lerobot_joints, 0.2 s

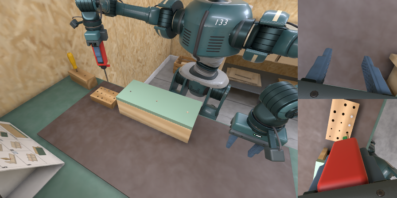R joints 109 66 -92 106 -78 104 93, 418 -330 1120, 0 -1 -100, -79 -61 1, 42. L joints 106 65 -108 112 -85 84 56, 415 298 1009, 0 0 -100, 17 -99 0, 51. Torso joints 433. Base. Camera 750 218 1429, -55 -46 -70, -62 78 -2
{"right_j1.pos": 109.4, "right_j2.pos": 66.1, "right_j3.pos": -91.7, "right_j4.pos": 106.0, "right_j5.pos": -78.5, "right_j6.pos": 103.6, "right_j7.pos": 93.3, "right_grip.pos": 38, "left_j1.pos": 106.3, "left_j2.pos": 64.8, "left_j3.pos": -108.1, "left_j4.pos": 112.5, "left_j5.pos": -84.6, "left_j6.pos": 84.4, "left_j7.pos": 56.0, "left_grip.pos": 46, "t1.pos": 433.2, "forward.pos": 0.0, "left.pos": 0.0, "turn_left.pos": 0.0}

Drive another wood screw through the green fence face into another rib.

{"right_j1.pos": 106.3, "right_j2.pos": 68.8, "right_j3.pos": -92.8, "right_j4.pos": 106.7, "right_j5.pos": -81.6, "right_j6.pos": 100.6, "right_j7.pos": 90.7, "right_grip.pos": 29, "left_j1.pos": 106.3, "left_j2.pos": 64.9, "left_j3.pos": -108.1, "left_j4.pos": 112.5, "left_j5.pos": -84.7, "left_j6.pos": 84.3, "left_j7.pos": 55.9, "left_grip.pos": 46, "t1.pos": 433.4, "forward.pos": 0.0, "left.pos": 0.1, "turn_left.pos": 0.0}
